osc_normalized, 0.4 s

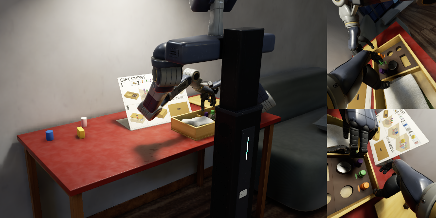R 378 -397 873, 4 4 -100, 69 72 5, 60, tips 15 9 124, 23 84 126, 6 84 125, -10 40 66, -21 40 59. L 307 -262 877, 1 -10 -100, -13 99 -10, 69, tips 15 -5 124, 24 -88 126, 6 -88 125, -10 -40 63, -22 -39 56. Base. Camera -950 1037 1452, 75 -59 -31, -62 -79 0

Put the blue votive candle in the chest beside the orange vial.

[-0.203, 0.205, 0.011, 0.000, 0.000, 0.000, -0.26, 0.000, 0.000, 0.000, 0.000, 0.000, 0.000, 0.000, 0.000, 0.000, 0.000, 0.000, 0.000, 0.000, 0.000, 0.000, 0.174, 0.519, 0.003, 0.007, -0.006, 0.171, -0.42, -0.001, -0.008, 0.000, 0.000, 0.000, 0.000, 0.000, 0.000, 0.000, 0.001, -0.001, 0.015, 0.004, 0.002, 0.016, 0.000, 0.000, 0.000]
